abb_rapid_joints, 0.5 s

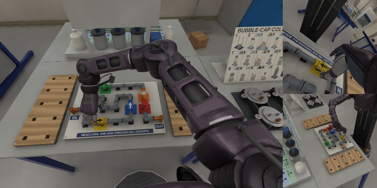R joints 88 6 -109 71 132 -77 -105, 420 68 80, 1 1 -100, -93 36 -1, 41, tips 13 2 104, 12 76 106, 6 37 62, -8 34 55, -18 33 49. Torso joints 646. Base. Head -18 53. Camera 122 -24 561, 58 -19 -79, -31 -95 0
MoveAbsJ [88.1,6.3,-108.7,71.2,131.9,-77.2,-105.4], vmax, fine, tool0;
g_MoveTo 41.3;
Set_thumb [12.7,2.3,104.4];
Set_index [12.3,75.5,105.7];
Set_middle [5.6,36.8,61.7];
Set_ring [-8.3,33.9,54.9];
Set_little [-18.0,32.8,49.2];
Set_torso [646.1];
Set_base [0.0,0.0,0.0];
Set_head [-18.4,52.6];

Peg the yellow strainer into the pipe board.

MoveAbsJ [90.0,16.2,-107.3,67.5,134.9,-74.4,-97.0], vmax, fine, tool0;
g_MoveTo 40.4;
Set_thumb [12.6,3.3,104.5];
Set_index [12.4,76.2,105.6];
Set_middle [5.6,36.9,61.8];
Set_ring [-8.3,34.0,55.1];
Set_little [-17.8,32.8,49.8];
Set_torso [651.7];
